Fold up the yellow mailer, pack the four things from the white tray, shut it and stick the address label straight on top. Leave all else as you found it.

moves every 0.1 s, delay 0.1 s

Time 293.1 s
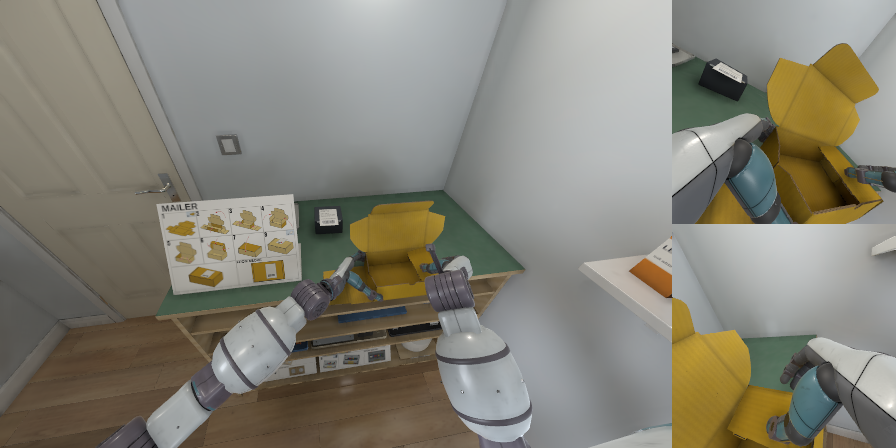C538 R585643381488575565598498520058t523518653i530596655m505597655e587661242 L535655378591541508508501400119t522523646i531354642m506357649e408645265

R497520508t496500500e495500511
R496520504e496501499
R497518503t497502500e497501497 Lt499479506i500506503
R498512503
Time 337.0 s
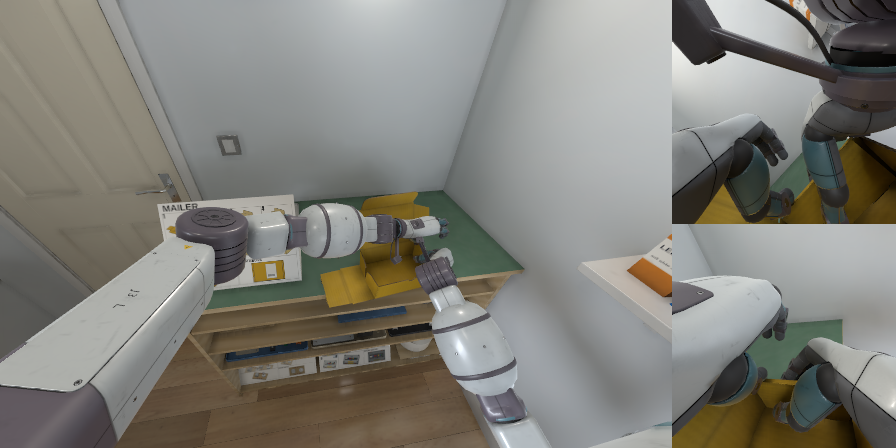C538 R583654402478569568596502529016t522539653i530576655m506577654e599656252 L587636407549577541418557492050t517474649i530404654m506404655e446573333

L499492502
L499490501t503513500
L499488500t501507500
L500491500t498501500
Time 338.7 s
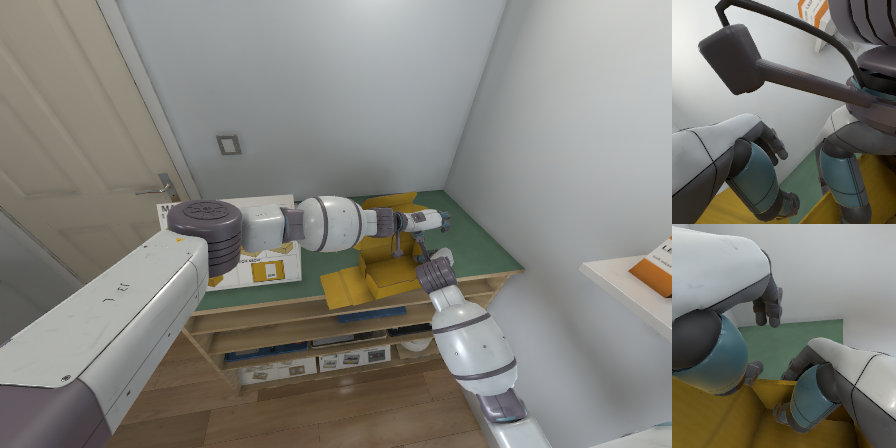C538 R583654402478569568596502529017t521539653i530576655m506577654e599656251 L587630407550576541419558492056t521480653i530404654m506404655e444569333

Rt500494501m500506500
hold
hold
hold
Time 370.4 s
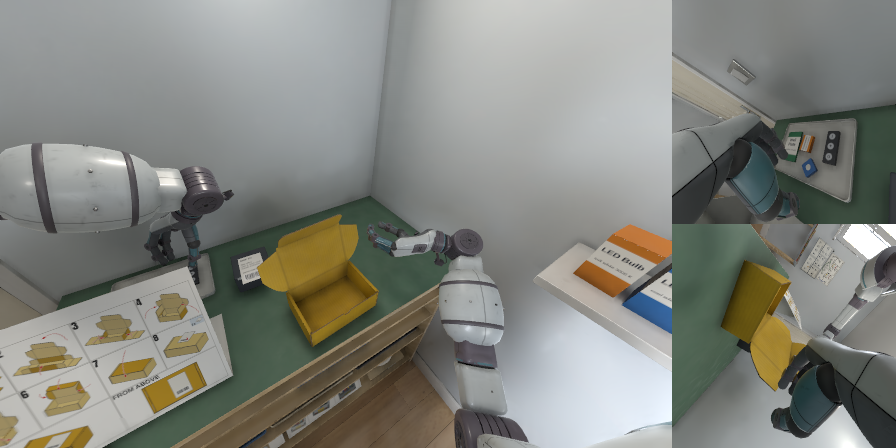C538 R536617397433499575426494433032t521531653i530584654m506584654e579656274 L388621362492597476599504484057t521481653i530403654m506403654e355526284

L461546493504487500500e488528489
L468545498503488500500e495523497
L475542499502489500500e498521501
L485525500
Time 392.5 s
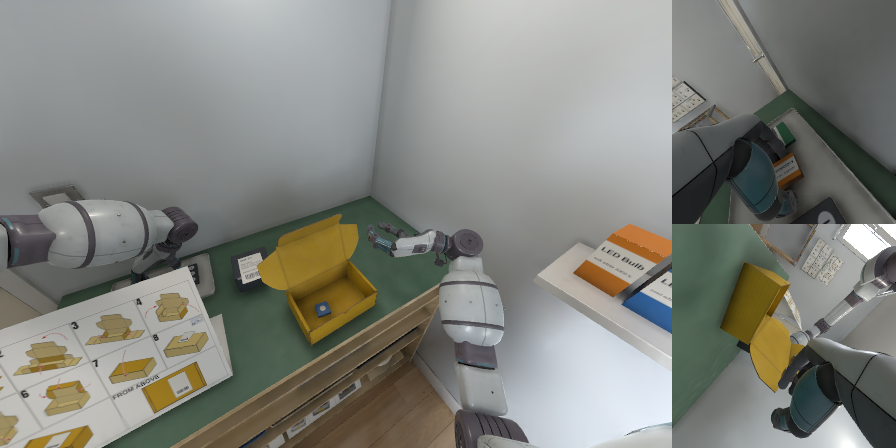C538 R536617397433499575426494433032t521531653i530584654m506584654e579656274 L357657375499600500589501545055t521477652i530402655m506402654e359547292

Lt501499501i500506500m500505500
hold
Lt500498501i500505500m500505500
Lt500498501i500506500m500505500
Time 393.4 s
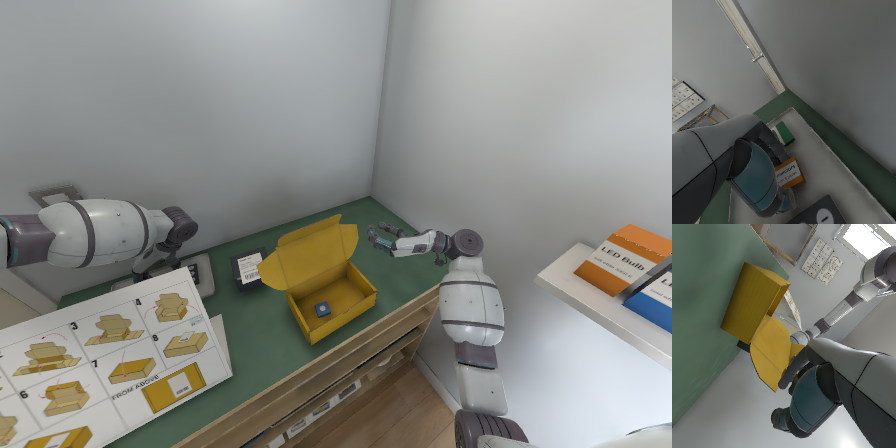C538 R536616397433499575426494433032t521531653i530584654m506584654e579656274 L358657375499600500589501545042t521474653i530412655m506411654e359547292

Lt502488498i500506498m500503499
hold
Li500507499m500503499
hold
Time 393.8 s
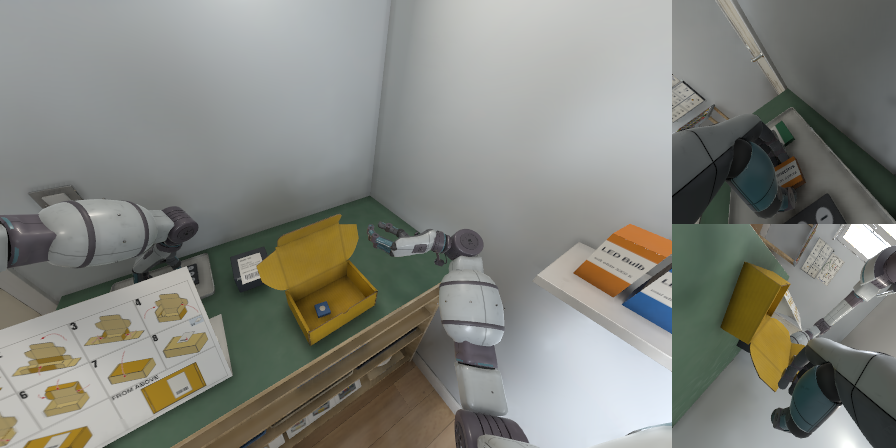C538 R536616397433499575426494433032t521531653i530584654m506584654e579656274 L358657375499600500589501545040t521472653i530412654m506411654e359547292

hold
L498500499
L498491499
L500477500
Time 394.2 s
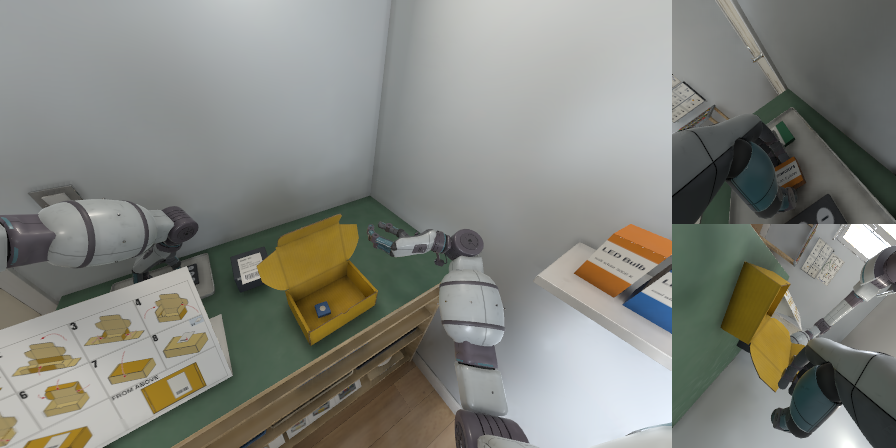C538 R537616396433499575426494433032t521531653i530584654m506584654e579656273 L358656374499600500589502545040t521472653i530413654m506412654e359546291

L505464500499501501500e498479496
L514453499499503502500e499473496
L523446500498505502500e500470497
L531444502498507503500e502471499
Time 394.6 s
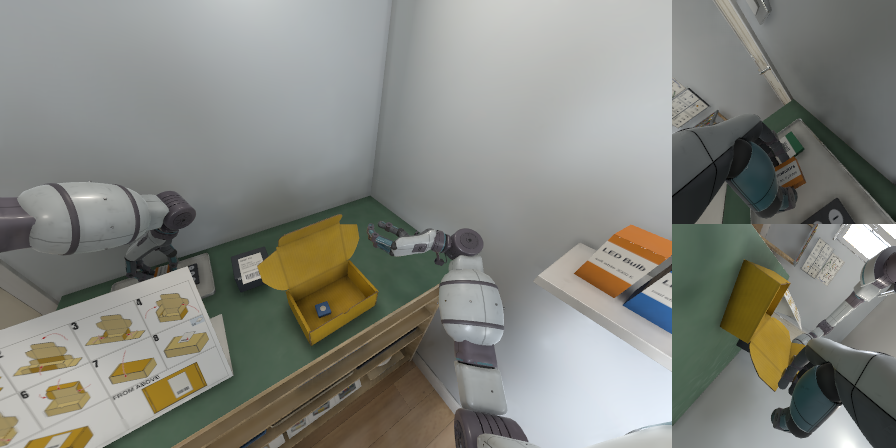C538 R536616397433498575426494433032t521531653i530584654m506584654e579656274 L363638375496600499591504542040t521472653i530413655m506412654e358536289

L536449502497508503500e506473504
L545456503496508503500e513476511
L553465503496507504500e520480519
L560474503496507504500e525484525
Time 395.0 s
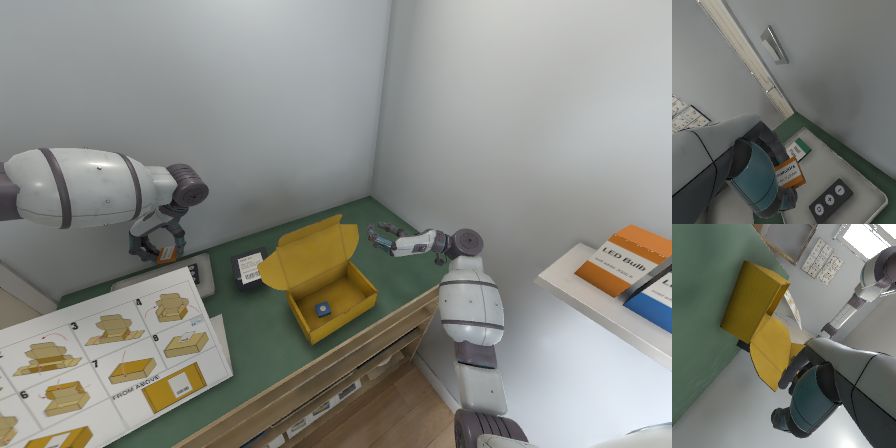C538 R537616397433499575426494433032t521531653i530584654m506584654e579656274 L380619376491600497594510531040t521472653i530413655m506412654e363526293

L564478503495507504500e530486529
L565479503495507504500e533488530
L565477504495507504500t500489499m500503500e540477530
L564480502495507504500e547472531
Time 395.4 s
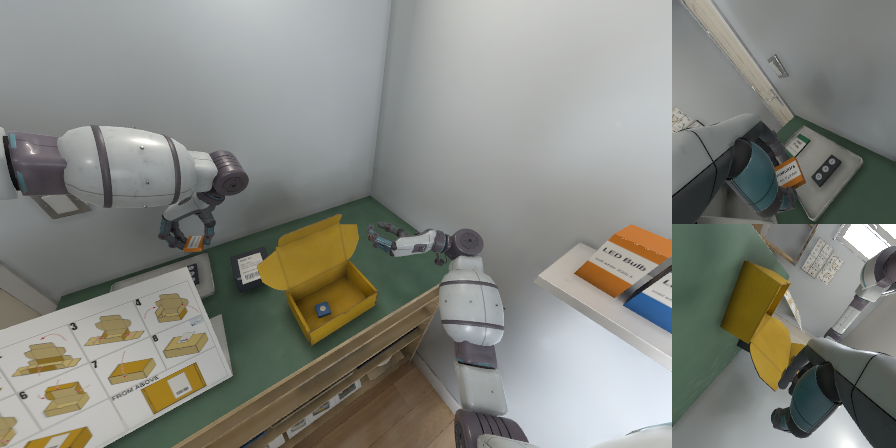C538 R537616397433499575426494433032t521531653i530584654m506584654e579656273 L406610377485598492596517521040t521472653i530413655m506412654e376519304

L563479501496507504500e553463528
L559481492497508502500e542467518
L552484480498510499500e523477507
L540492462500513495500e498486493
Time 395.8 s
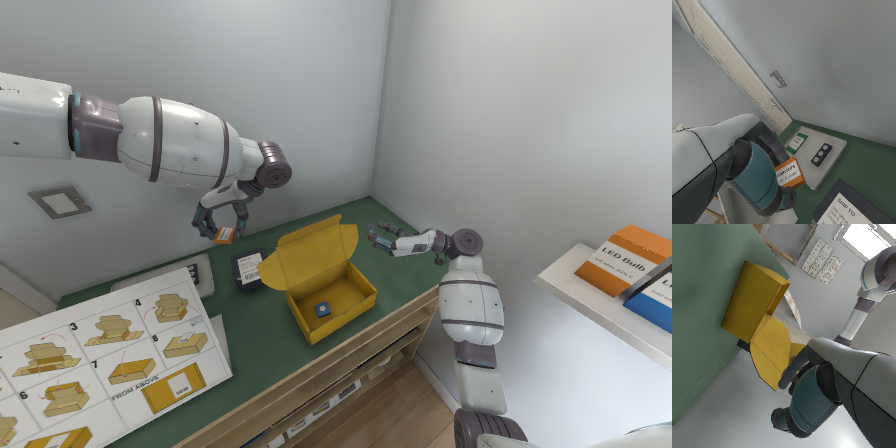C538 R536617397433499575426494433032t521531653i530584654m506584654e578656273 L429602373480597490597521508040t520472653i530413655m506411655e391507312

L530495449502515492500e481488482
L526496441503516490500e473489476
L526499439503517490500e473493477
L529500442502517490500e478497481
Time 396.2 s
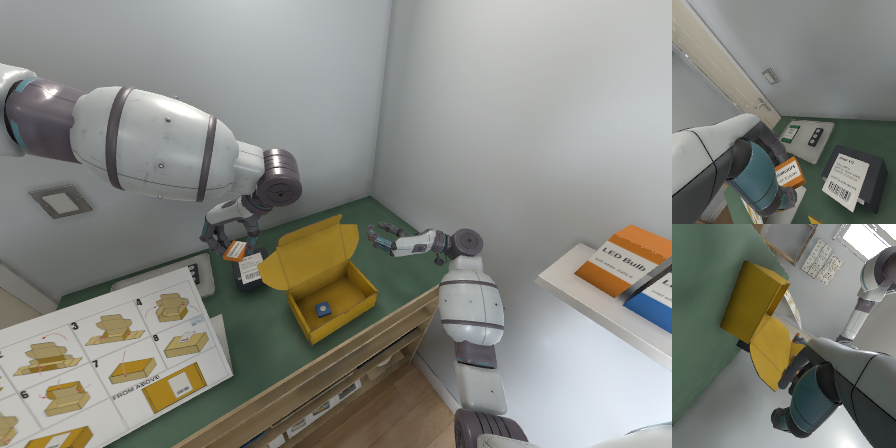C538 R537616397433499575426494433032t521531653i530584654m506584654e580656274 L443600352489599499599510487040t520472653i530413655m506411655e384502304

L533502450502517490500e485499487
L540509469502517492500e502503503
L547517487501517494500e519508519
L554524504501518496500e533513530
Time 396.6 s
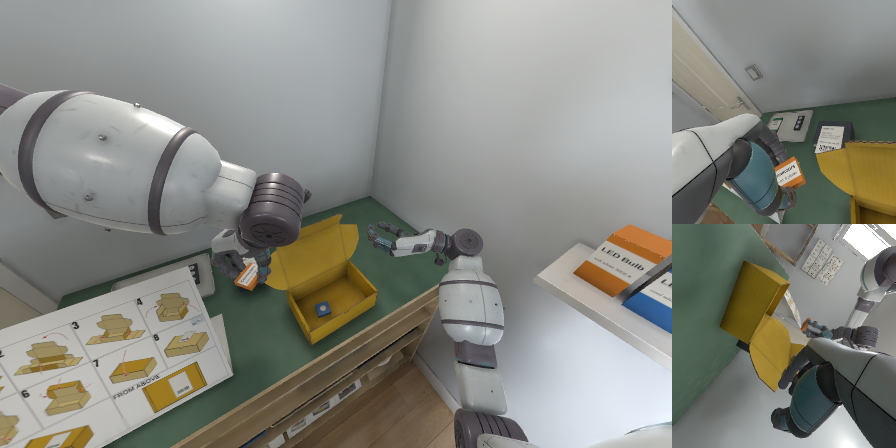C538 R537616397433499575426494433032t521531653i530584654m506584654e580656274 L459604338500600504593502463040t520472653i530413655m506411655e385502305

L558525514502518497500e538513532
L559526517502518497500
L559526516502518497500e537527530
L559526516503518497500
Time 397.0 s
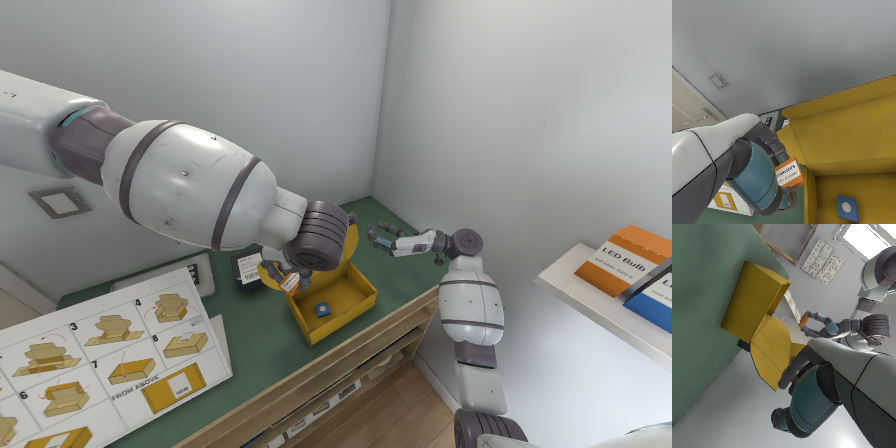C538 R536617397433499575426494433032t521531653i530584654m506584654e579656273 L482614344503600505581500441040t520472653i530413655m506411655e401510318

L557527518503518497500
L552530520502518499500e532533522
L543533522500517501500e525540518
L526537525498515504500
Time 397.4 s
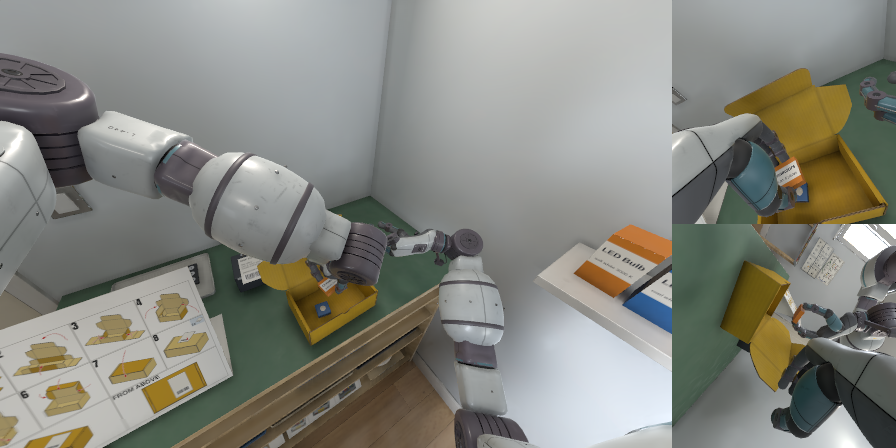C538 R536617397433499575426494434032t521531653i530584654m506584654e579656273 L503626351505600505564501423040t520472653i530413655m506411655e416523328

L510536526497511506500e513530509
L501525518498507505500e505522505
hold
hold
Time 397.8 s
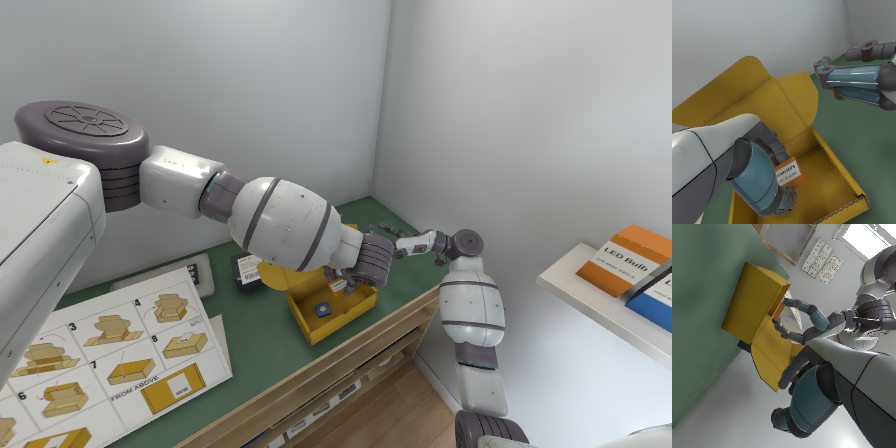C538 R537616396433499575426494433032t521531653i530584654m506584654e579656273 L506636358498600501555502416040t520472653i530413655m506411655e420531330

hold
hold
hold
L500501501
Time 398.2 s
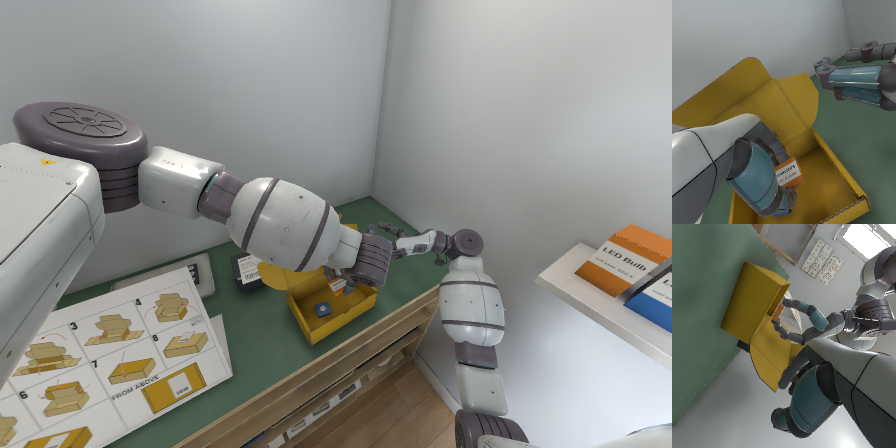C538 R537616397433499575426494433032t521531653i530584654m506584654e579656273 L506636358498600502555502416040t520472653i530413655m506411655e419531330

L500501501
hold
hold
hold
L501515501e500516501
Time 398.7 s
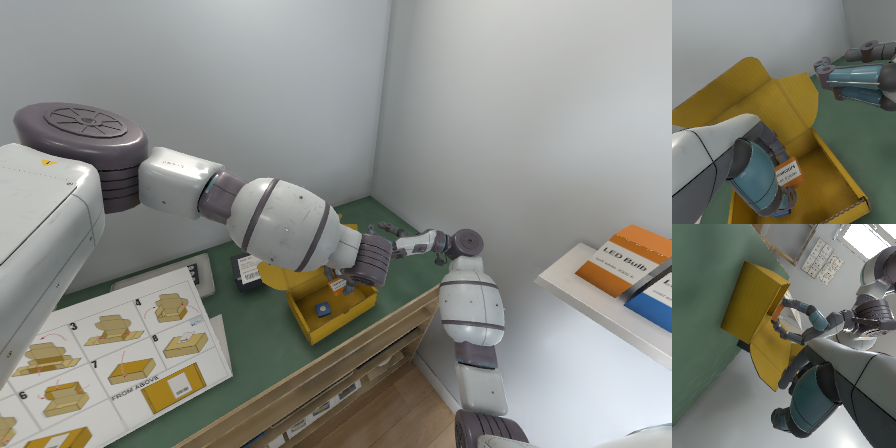C538 R537616397433499575426494433032t521531653i530584654m506584654e579656273 L506636358499600502555502416040t520472653i530413655m506411655e419531330

L501528501e497537501
L500533500e497540501
L499527500e500527501
L500523500e503517501
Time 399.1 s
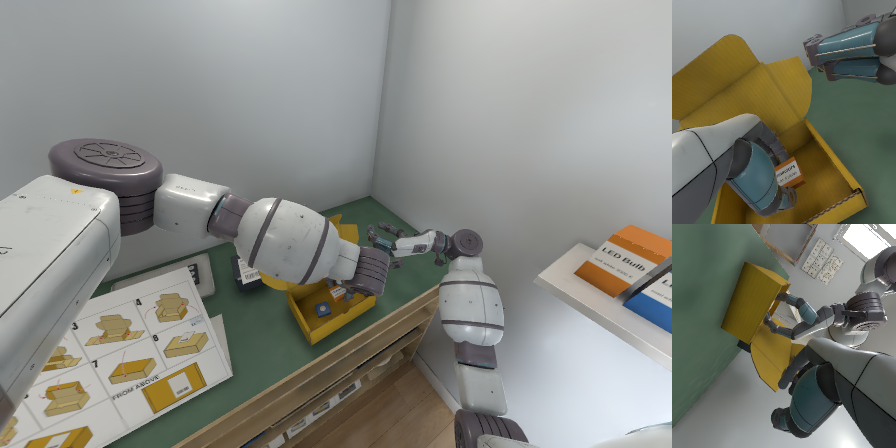C538 R537617397433499575426494433032t521531653i530584654m506584654e579656273 L506648359498600501555502416040t520472653i530413655m506411655e419544331

L500522499
L500519499
L500515500e498519499
L500512500e496522498
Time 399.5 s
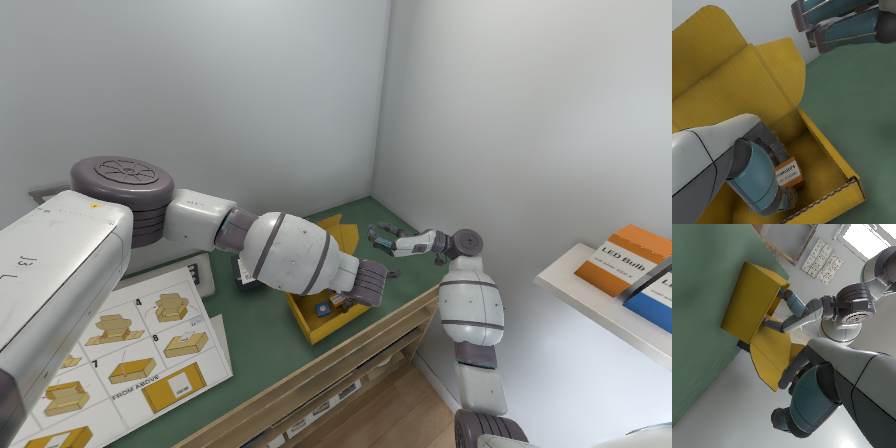C538 R536616397433499575426494433032t521531653i530584654m506584654e579656273 L506655359498600502555502416040t520472653i530413655m506411655e419551331

L500512500t502489498e495522497
L500506501e497512498
hold
hold
